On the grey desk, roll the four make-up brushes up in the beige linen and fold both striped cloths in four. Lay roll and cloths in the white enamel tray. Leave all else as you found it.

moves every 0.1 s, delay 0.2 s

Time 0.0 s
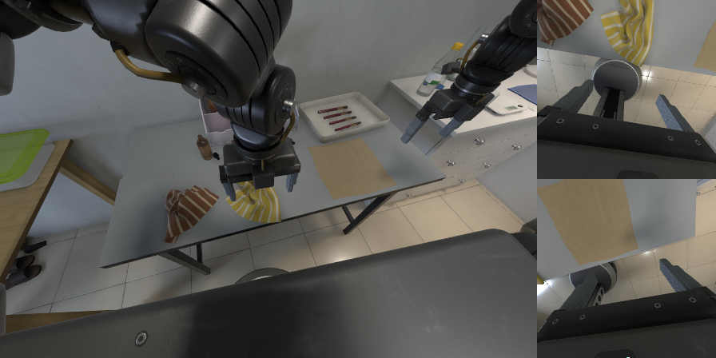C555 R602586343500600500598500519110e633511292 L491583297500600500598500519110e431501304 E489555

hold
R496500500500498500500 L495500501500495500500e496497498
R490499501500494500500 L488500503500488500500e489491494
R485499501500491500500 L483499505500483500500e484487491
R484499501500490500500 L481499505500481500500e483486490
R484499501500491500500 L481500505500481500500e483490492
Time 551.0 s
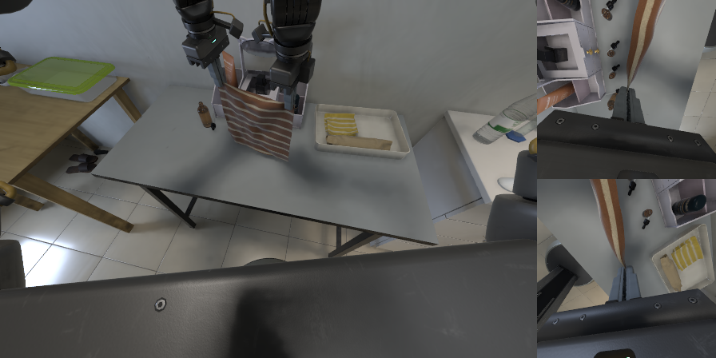C558 R508574352507599513545486588003e558489316 L459574377506599512454514412003e426500312 E495558

hold
hold
hold
hold
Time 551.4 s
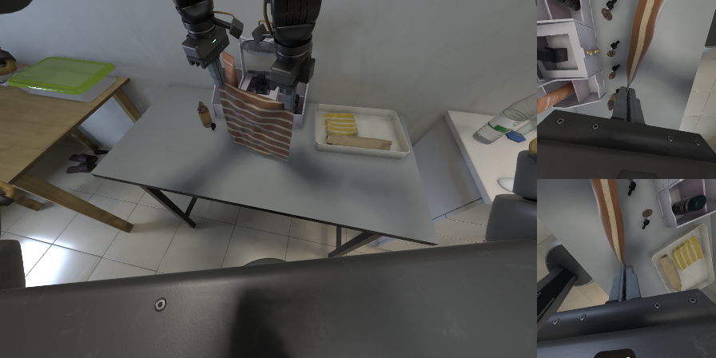C558 R508574352507599513545486588003e558489316 L459574377506599512454514412003e426500312 E495558

hold
hold
hold
hold
hold
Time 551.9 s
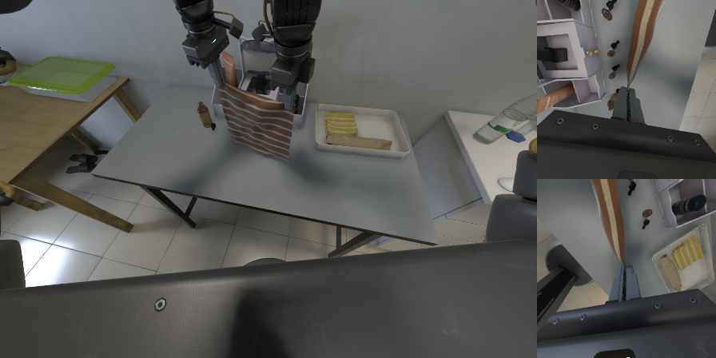C558 R508574352507599513545486588003e558489316 L459574377506599512454514412003e426500312 E495558

hold
hold
R500505500 L500506500
R500511499500500501500 L500512499500500499500
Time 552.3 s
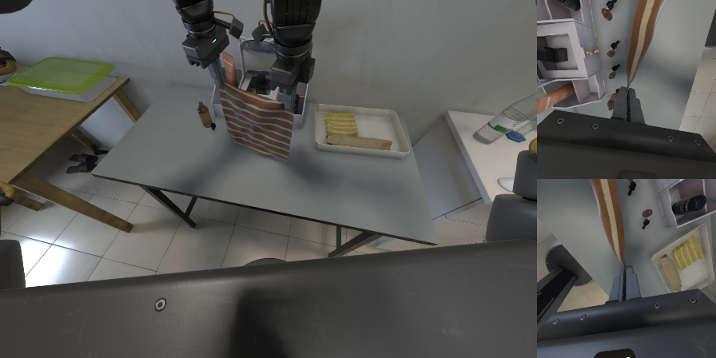C558 R508574352507599513545486588003e558489316 L459574377506599512454514412003e426500312 E495558

R500515499 L500515499
R500514499 L500513499
R499512496e499503502 L499511496
R498509494 L497509494501501500500
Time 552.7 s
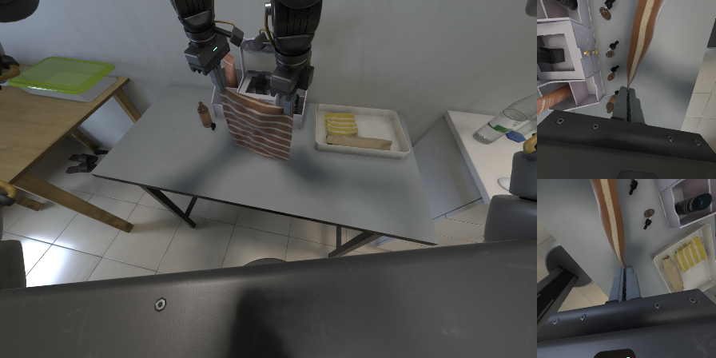C558 R508579351506599512546486588003e559491318 L459579377507599512455514412003e424502313 E495558

R496508491 L495509491
R494507489 L494508490
R493508489 L494509489
R493508488 L494508488
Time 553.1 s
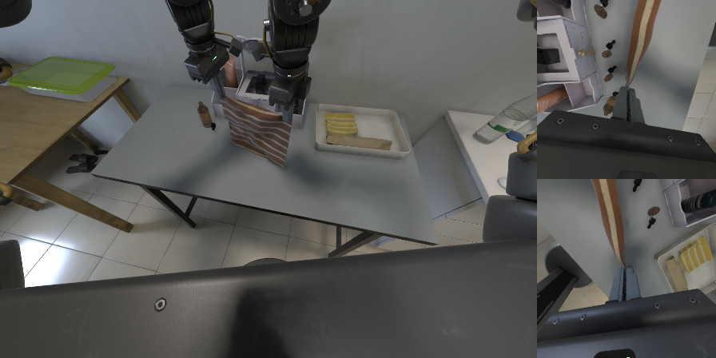C558 R507582349506599513546486588003e558492319 L458583375507599513454515413003e420504313 E495558

R494509488499500500500 L494508487499500500500
R494508487 L493508487
R493508488499500501500 L494508488499500501500
R493508488499500501500 L494508488499500501500e491499497
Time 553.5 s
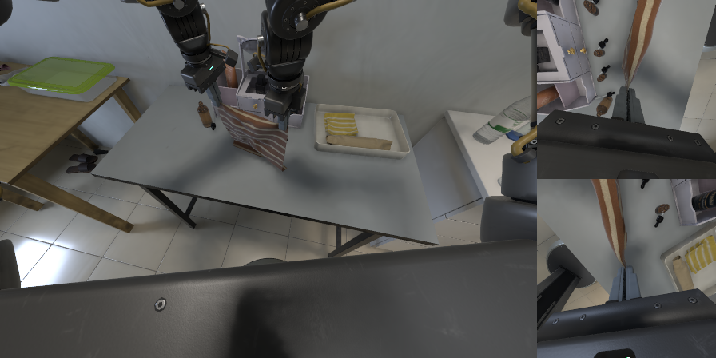C558 R505586344506599512546487588003e556494320 L456586370507599512454514412003e414504312 E495558

R494509487 L494508487498500501500e491499497
R494509486499500501500 L493508487e489500497
R493509487498500501500 L493509487
R493509488 L493510487499500500500
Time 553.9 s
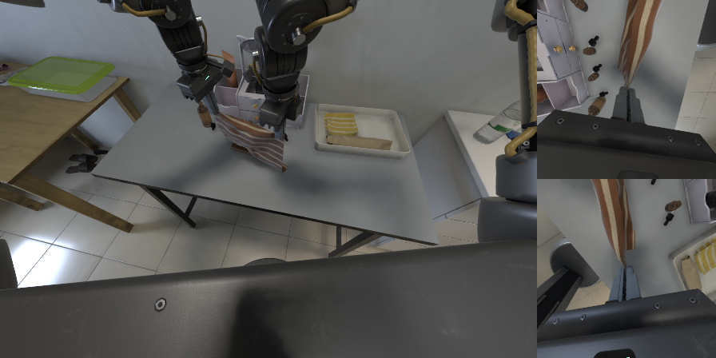C558 R502589339505599511546488588003e555496321 L453589365506599510454512412003e410504311 E495558

R493509488 L493510487
R493510487499500501500 L493510488498500501500
R493510486498500501500 L494510488
R494510487 L494510488498500501500
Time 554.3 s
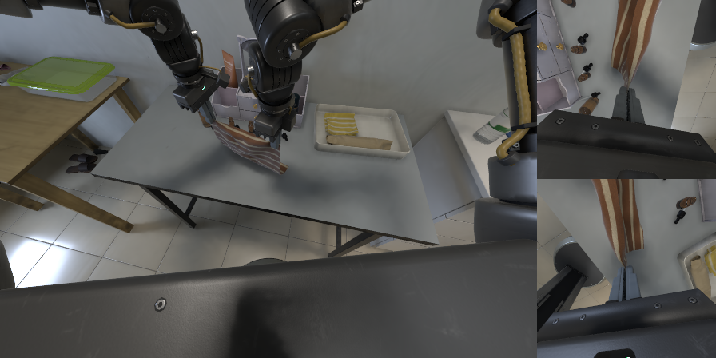C558 R499593334504599509546490588003e553498322 L450593359506599509454511412003e405505311 E495558

R494510488499500501500 L494510487
R493511487499500501500 L493511487499500501500
R493511487498500501500 L493511487499500501500
R494511488 L493511487498500501500
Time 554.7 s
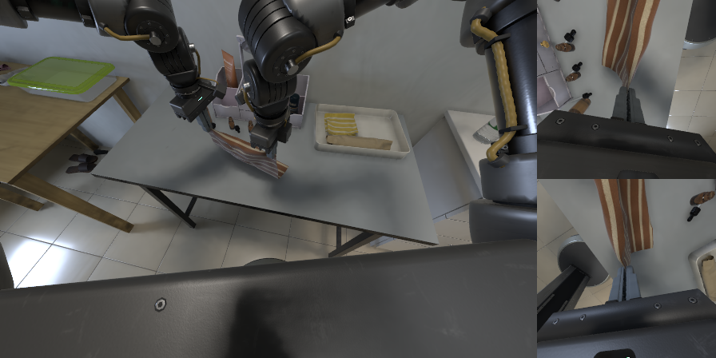C558 R496597329503600507546492588003e550500324 L448598354504600507454508412003e401507310 E495558

R494511488e491505502 L494511488
R494511487499500501500e490505501 L494511488499500501500
R493510488498500501500 L494510488499500501500
R494510488 L493510488498500501500
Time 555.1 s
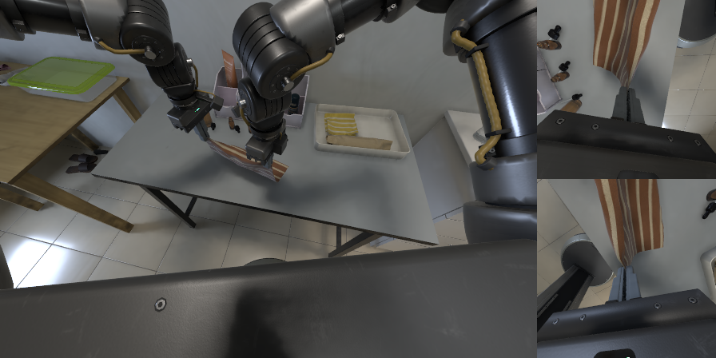C558 R494602323502600505546494589003e547504325 L445602349503600505454506412003e398509310 E495558

R494511488 L494511488
R494511488499500501500 L494511488
R493510488498500501500 L494511488499500500500
R494510488 L493510488498500501500
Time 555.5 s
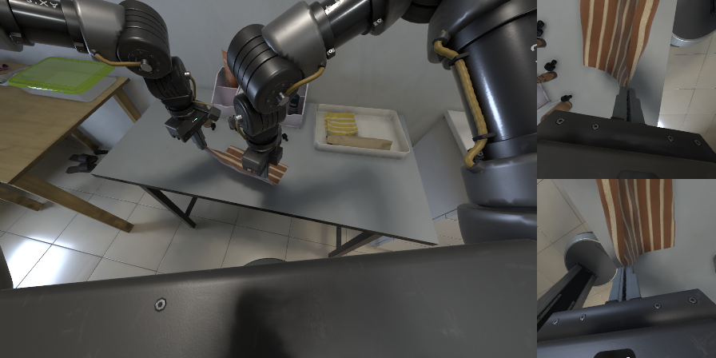C558 R491606319502600504546496589003e544506326 L442607344502600503454504411003e395511310 E495558

R494511488498500501500 L494511488
R494511488 L494511488499500501500
R494510488 L494511488499500501500e495503499
R494510489499500501500 L494509489498500501500e496502499
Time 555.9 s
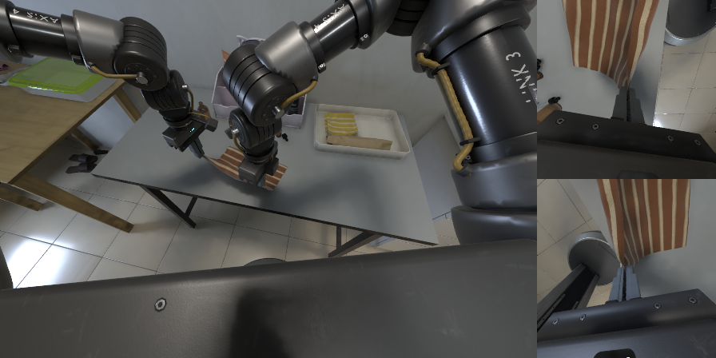C558 R489611314500600501546499589003e541510327 L440611340501600502454502411003e392514310 E495558

R496506493 L496506493e498502500
Le498501500
hold
hold
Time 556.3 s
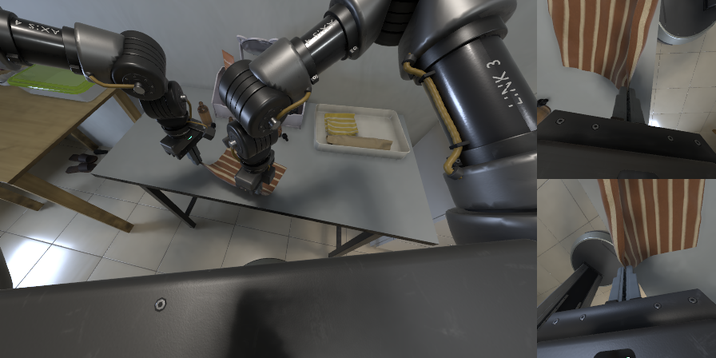C558 R487614310499600500546500589003e538513328 L438615336500600500454500411003e391515310 E495558

hold
hold
R503497504501501500500 L505494505501501501500
R507494508502502501500 L509488511502502501500
R509492510502503502500 L511484514503503502500
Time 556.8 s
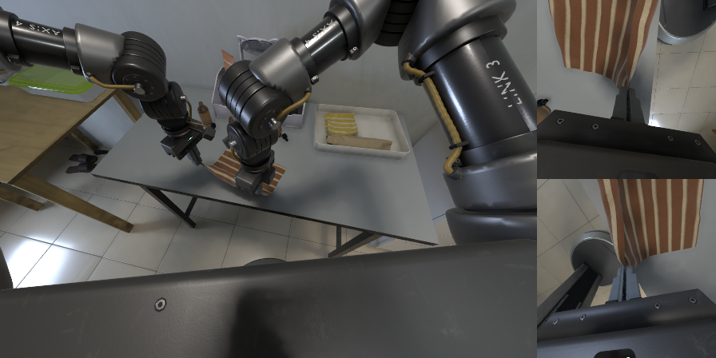C558 R487614310499600500546500589003e538513328 L438615336500600500454500411003e391515310 E495558

R509492509502503502500 L511484514503503502500
R508492509502503502500 L511485513502502502500
R507492508503502502500 L511485512502502502500
R507492507503502501500 L511485511503502502500
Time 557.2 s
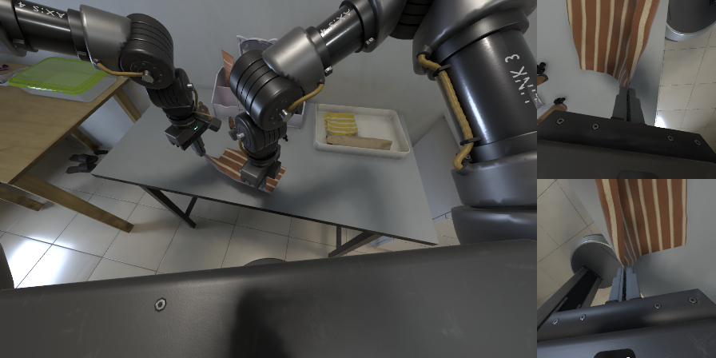C558 R490611314497600503549499587003e542511328 L442609342498600504450502413003e396512310 E495558

R508492507502503501500 L511484511503503502500
R508491506502503502500 L510484510502503502500
R508491506502503502500 L511485510502502502500
R507492505503502502500 L511485509503502502500
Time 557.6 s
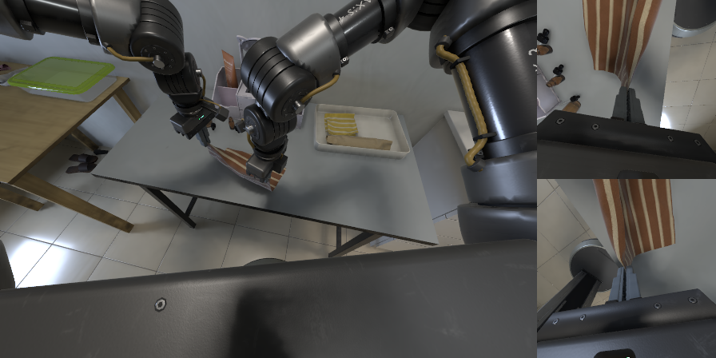C558 R493608317495600506553497585003e547509328 L446602346495600507448503415003e402508311 E495558

R507492504503502502500e510491496 L511484509503503502500
R507491503503503502500e510490496 L511483508503503502500
R507490503502503502500e511491496 L512483507502502502500
R507491503502502502500 L512483506502502502500
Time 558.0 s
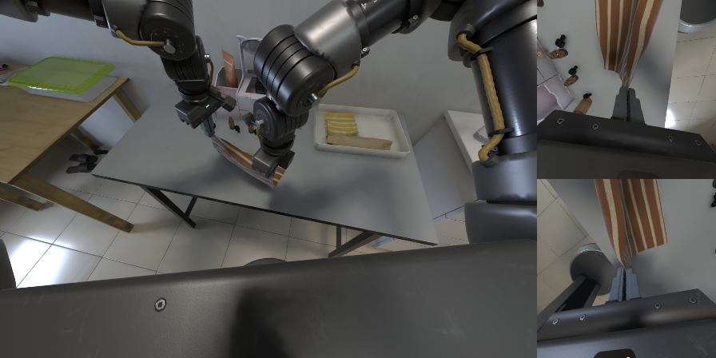C558 R496604319492599511555495583003e552506327 L451596350493599511444505417003e408504311 E495558

R507492504502503502500 L511484507503503502500
R507492503503503502500 L510486507503503502500e516488495
R506492503503503502500 L510487506503503502500e517489496
R506492503 L509487505502502502500
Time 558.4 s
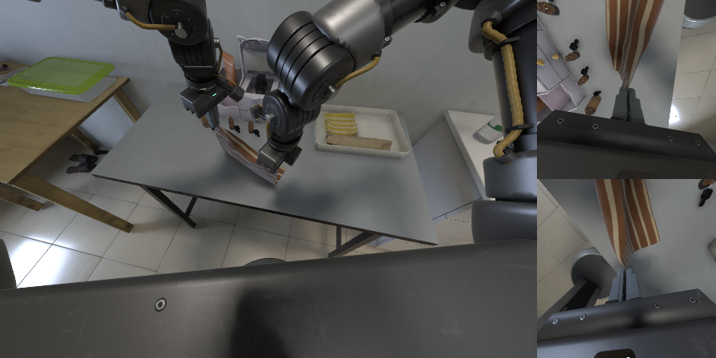C558 R499601321490599514559495581003e557503325 L455589353490598514441506419003e414500310 E495558

R506493503 L509488505
R506494503501501500500 L508490506501501501500
R505494504501502501500 L508491506
R505493504 L507492505501501501500
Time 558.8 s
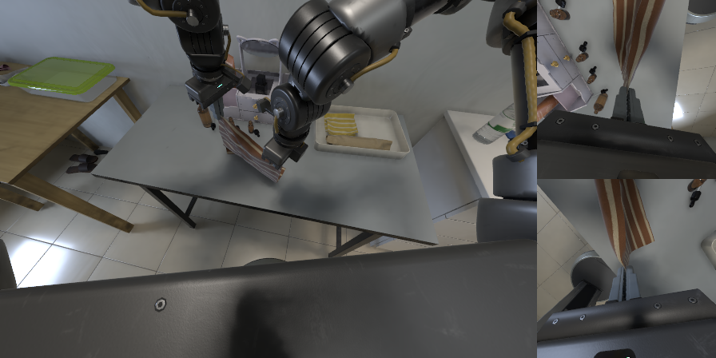C558 R501598322489598516560494579003e561501324 L459585355489598517440507421003e420496308 E495558

R505494504501501501500 L507492505501501501500
R505494504 L507493505
R504495504501501501500 L506494504501501500500
L503496503501501500500
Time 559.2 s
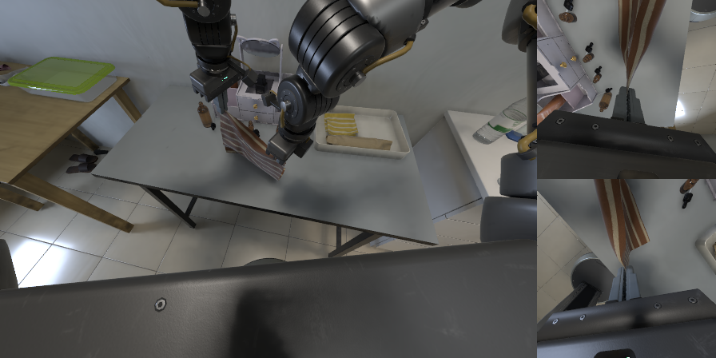C558 R503595324488598518562493578003e565499323 L462581358487598518438507422003e424495308 E495558

R501499501
hold
hold
hold
hold
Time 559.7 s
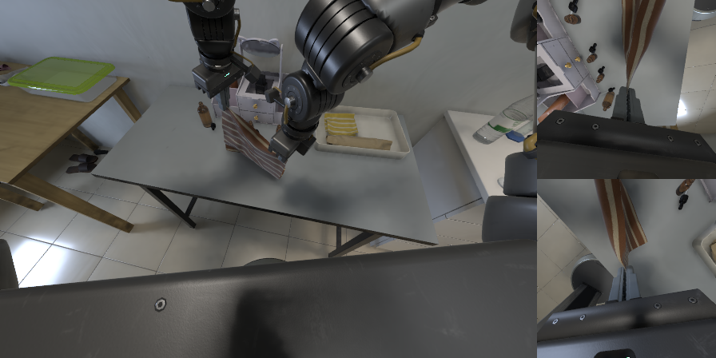C558 R504594325487597519563493578003e567499323 L463580359487597519437507422003e426494308 E495558

hold
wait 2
R493503492500499499500 L491503490500499500500
R487506485500498499500 L483507480499498499500
R482510480500497499500 L477512476499497499500
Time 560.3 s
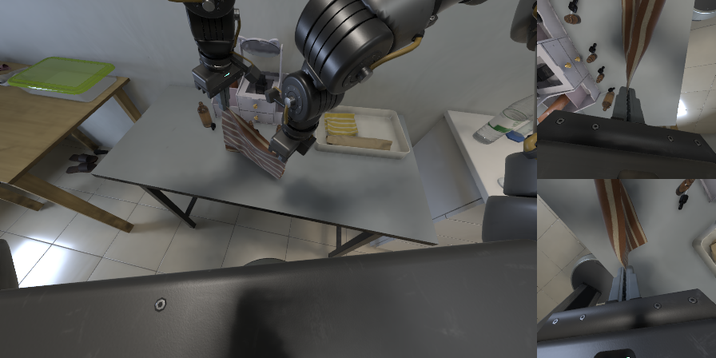C558 R504594324487597519563493578003e567499323 L463580358487597519438507422003e426494308 E495558

R481514481499497499500 L476517477499497499500
R482522482499497499500 L478526479499497499500
R484526485498497499500 L480531481499498498500
R487523488498498498500e472514504 L482530484498498498500e477515504
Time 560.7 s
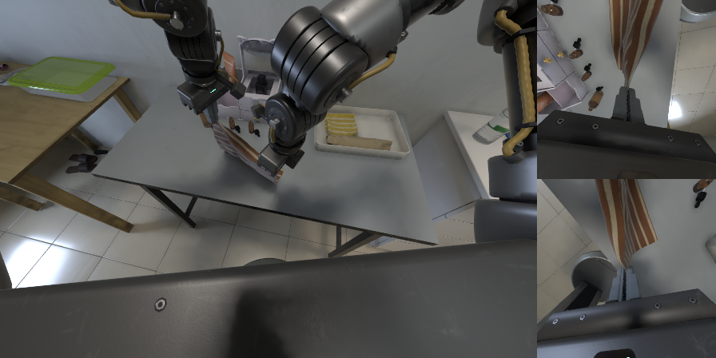C558 R498599317488598518559493580003e557500324 L455586349488598518441508420003e416495307 E495558

R489517492497498498500e480510502 L484525487497497498500e482513503
R492511494497497498500e487508502 L487520490496497498500e485512503
R494509496497497498500 L490517492496497497500e485512502
R495507498497497497500 L491516494497497497500
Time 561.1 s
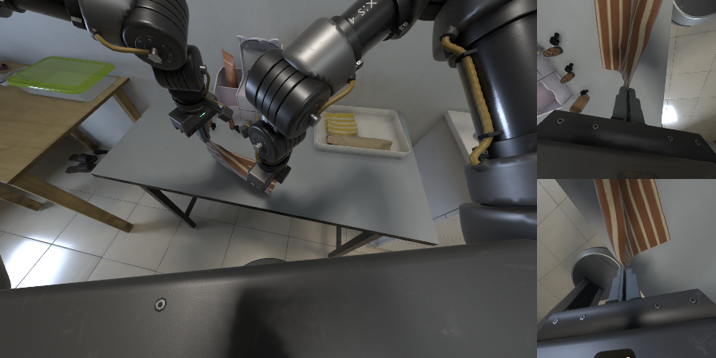C558 R492608312490599514556494582003e546506326 L448597343490598515444507417003e406501308 E495558

R495507498496497497500 L491515494497497497500
R495506497497498497500 L491515494497498497500
R495506497497498498500 L491515494497498498500
R496506498497497498500 L492514493497498498500
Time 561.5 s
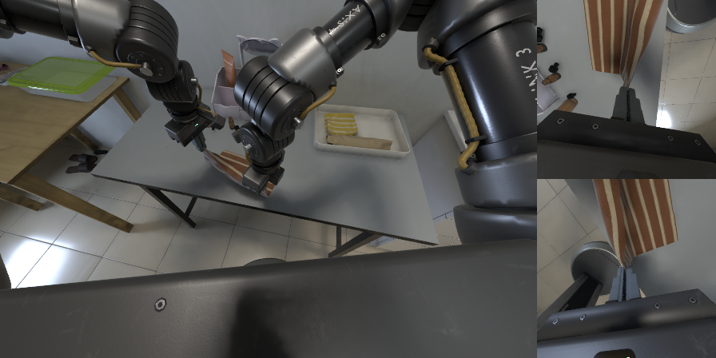C558 R490611311494599509552496585003e542509327 L444604340494599509448505415003e400505309 E495558

R496506498496497498500 L492514493496497498500
R496505497497498497500 L493513493496497497500
R496504498497498497500 L493513494497497497500
R497504498497497497500 L494513494497498497500
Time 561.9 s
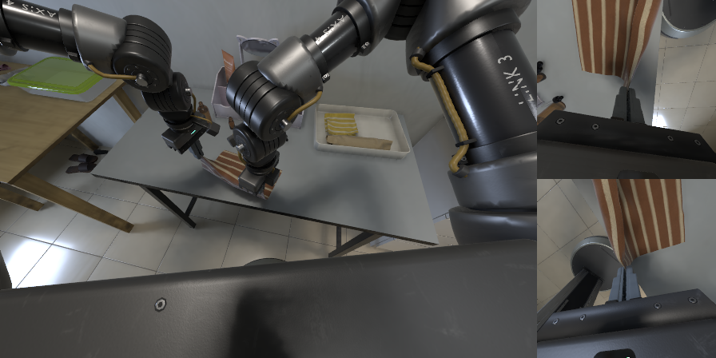C558 R488613310496600504549498587003e539511327 L440609338496600505451502413003e395510310 E495558

R497503498497498498500 L495511494497498498500
R499502499498499499500 L497507496
hold
hold
